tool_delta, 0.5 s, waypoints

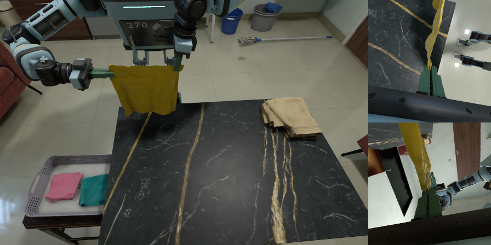R -256 459 543, 100 6 7, -8 2 100, 2. L -23 442 562, -20 98 -5, -9 3 100, 2. Base. Camera 1471, 1 81 58, 100 -1 0

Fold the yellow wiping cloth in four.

R507560493499501497498 L508560508503501500501 B500500500
